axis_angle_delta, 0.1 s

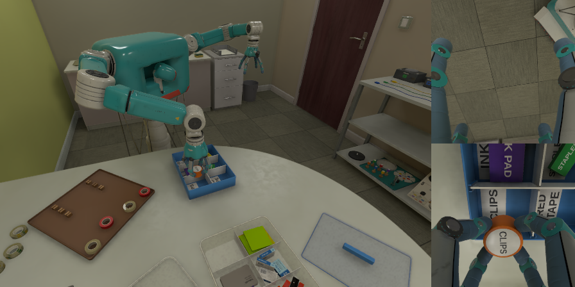R 529 -269 105, 0 0 -100, 97 23 0, 35, tips 0 -25 123, 25 0 123, 0 24 123, -24 0 123. L 364 455 275, 0 0 -100, 0 -100 0, 126, tips 0 73 123, 73 0 123, 0 -73 123, -73 0 123. Base. Camera 937 -741 645, -47 68 -56, 82 57 0

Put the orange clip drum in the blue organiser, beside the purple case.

right position: -0.1 0.1 -0.9; rotation: 0.11 -0.99 0.00 1.5; gripper: 2.1; thumb: 0.0 0.8 -0.3; index: -1.3 0.0 -0.5; middle: 0.0 -1.3 -0.5; ring: 1.3 0.0 -0.5
left position: 0.0 0.0 0.0
base: 0.0 0.0 0.0
